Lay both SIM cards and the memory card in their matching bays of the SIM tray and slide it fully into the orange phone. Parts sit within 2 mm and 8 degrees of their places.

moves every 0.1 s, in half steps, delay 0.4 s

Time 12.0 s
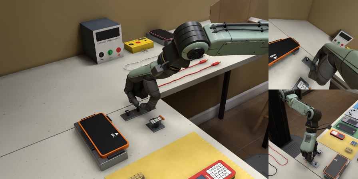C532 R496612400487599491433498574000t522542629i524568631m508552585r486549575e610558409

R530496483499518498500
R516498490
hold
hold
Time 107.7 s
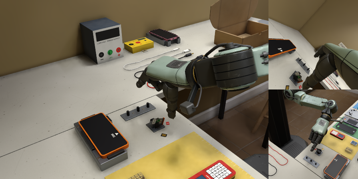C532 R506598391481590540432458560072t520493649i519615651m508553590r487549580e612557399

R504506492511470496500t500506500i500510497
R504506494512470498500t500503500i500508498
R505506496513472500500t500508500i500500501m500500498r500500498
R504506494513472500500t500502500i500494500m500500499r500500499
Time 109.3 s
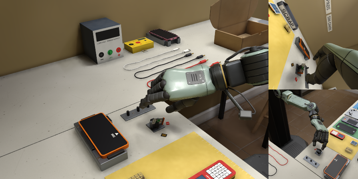C532 R507602386448574542415457470043t520514649i520599650m508553590r487549580e638562417

Rt499499500i499501500m500500501r500500501
hold
hold
hold
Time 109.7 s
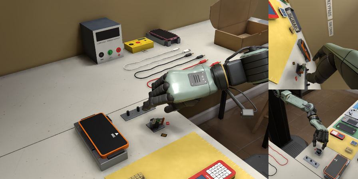C532 R508602386443572540419458459036t520518649i520594650m508552589r487548579e640563418

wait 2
R499510498506498498500t500502500i500499500
R500522494513498495500t501503500i501497500
R502526493515498494500t501507499i501493499m500500497r500500498
R500524496511498496500t500502500i500497500m500501500r500500501
R499518498508498497500t500502500i500498500m500500501r500500501
R501514497t500504500i500496500m500500498r500500498
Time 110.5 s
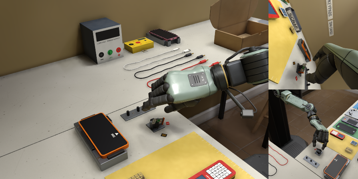C532 R507603386443571541419459458037t519517649i519594650m508552590r487548580e640563418

R502512499t500499500i500499500m500500501r500500499
R500512500t500499500i499501500m500500501
Rr500500502
R500502500r500500501
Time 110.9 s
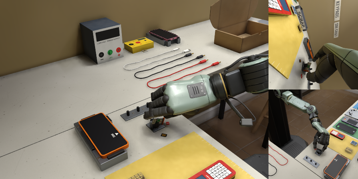C532 R508608385445569547418466454031t519521648i520590650m508553589r487548580e638563417

Ri500501500
R500500500
hold
hold
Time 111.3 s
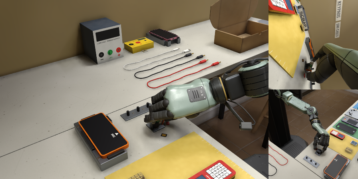C532 R508610385445569547418466453031t519522648i519590650m508552589r487548579e637562416

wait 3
Rt500501500i500498500
Rt500505500i500495500
Ri500495500
Rt500504500i500495500
Rt500499500i500495500
Rt500498500i500495500
Ri500494500
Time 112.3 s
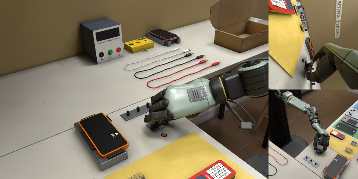C532 R508611385445569546418466454029t519523648i520589650m508552589r487548580e637562416

Ri501494500
Rt500502500i500498499
Rt501506500i501496499m500500498r500500498
Ri500498499m500500496r500500496
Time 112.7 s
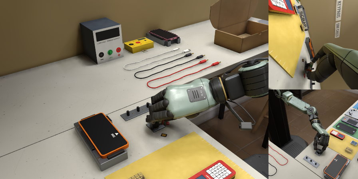C532 R508611385445569546418466454025t519524648i520583650m508552589r487548580e637562416

Ri500497499
Ri500496499m500500496r500500497
Rm500500497r500501497
Rm500500497
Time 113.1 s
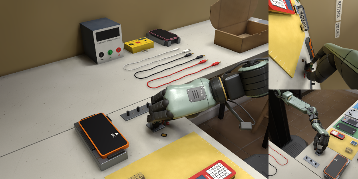C532 R508610385445569546418466454023t519524649i520580650m508553589r487548579e637562416

hold
hold
hold
hold
hold
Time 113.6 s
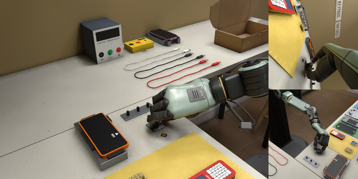C532 R508611385445569546418466454022t519525649i520580650m508553583r487549574e637562416

R500498500497500497500
R501496502492500496500r500500499
R500494504490500495500m500500499
R500494504491500493500t500505499
R500496500494500496500t500505499i501495499
hold
R500500500
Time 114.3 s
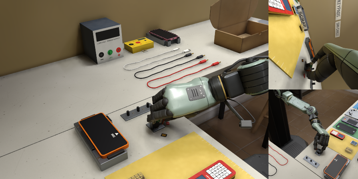C532 R508610385446571544418466455022t519525649i520580650m508553582r487549573e638562417

hold
Rm500500501
hold
hold
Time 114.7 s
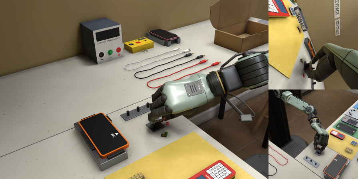C532 R508610385448575541417466456016t520529648i521575649m508553581r487549573e638563417

Rt500501500
hold
hold
Rt500501500i500499500
